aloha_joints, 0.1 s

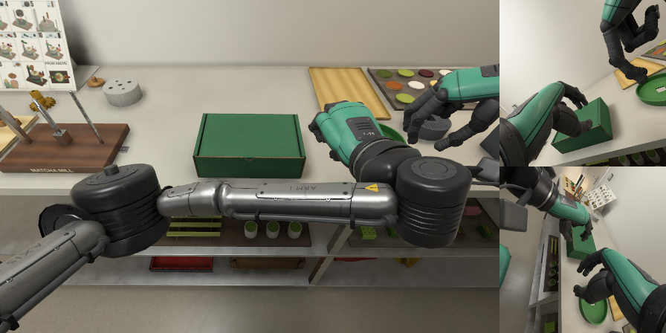R joints 42 89 -25 114 120 -66 -41, 427 -289 1044, 5 8 -100, 47 88 9, 26, tips 15 27 124, 24 67 126, 7 68 125, -10 40 66, -22 39 59. L joints 69 -7 -81 103 -12 -115 80, 447 -144 1021, 55 7 -83, -82 -12 -56, 30, tips 15 -25 125, 23 -69 126, 6 -69 125, -10 -40 66, -21 -39 60. Torso joints 252. Base. Head 0 41. Camera 134 2 1303, 67 0 -74, 0 -100 0
[1.202, -0.116, -1.411, 1.797, -0.203, -2.004, 1.397, 0.31, 0.015, -0.025, 0.125, 0.023, -0.069, 0.126, 0.006, -0.069, 0.125, -0.010, -0.040, 0.066, -0.021, -0.039, 0.060, 0.738, 1.552, -0.444, 1.986, 2.088, -1.153, -0.710, 0.27, 0.015, 0.027, 0.124, 0.024, 0.067, 0.126, 0.007, 0.068, 0.125, -0.010, 0.040, 0.066, -0.022, 0.039, 0.059, 0.252, 0.000, 0.000, 0.000, -0.001, 0.723]

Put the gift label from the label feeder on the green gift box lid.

[1.203, -0.121, -1.412, 1.790, -0.203, -2.003, 1.397, 0.31, 0.015, -0.025, 0.125, 0.023, -0.070, 0.126, 0.006, -0.070, 0.126, -0.010, -0.041, 0.066, -0.021, -0.039, 0.060, 0.736, 1.558, -0.446, 1.983, 2.096, -1.149, -0.719, 0.26, 0.015, 0.027, 0.124, 0.024, 0.067, 0.126, 0.007, 0.068, 0.125, -0.010, 0.040, 0.065, -0.021, 0.039, 0.059, 0.252, 0.000, -0.011, 0.000, 0.000, 0.722]
